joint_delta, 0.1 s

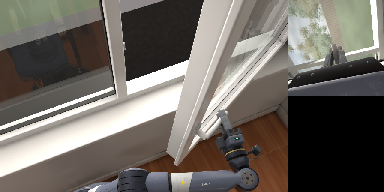R joints 110 35 49 -89 -100 6, 102 -531 1418, 98 -18 0, 0 -1 -100, 17. Torso joints 540. Camera -180 -123 2365, 42 -18 -89, -38 -92 1

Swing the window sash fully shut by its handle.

R482460558494532477483
